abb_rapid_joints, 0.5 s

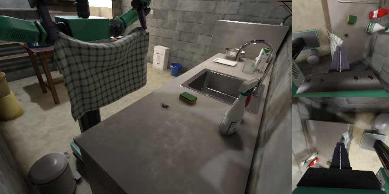R joints 143 80 -93 105 -77 115 118, 352 -294 1307, 37 0 -93, -93 1 -37, 2. L joints 155 62 -109 110 -65 102 137, 351 182 1308, 37 0 -93, 93 0 37, 2. Torso joints 847. Camera 923 -504 1411, -52 67 -53, 77 64 5
T_ROB_R: MoveAbsJ [142.7,80.0,-93.0,105.2,-77.1,114.8,118.2], vmax, fine, tool0;
T_ROB_R: g_MoveTo 2.2;
T_ROB_L: MoveAbsJ [155.0,62.1,-108.7,109.6,-64.8,102.1,137.0], vmax, fine, tool0;
T_ROB_L: g_MoveTo 2.4;
Set_torso [847.3];

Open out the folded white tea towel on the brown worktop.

T_ROB_R: g_MoveTo 4.5;
T_ROB_L: g_MoveTo 5.4;
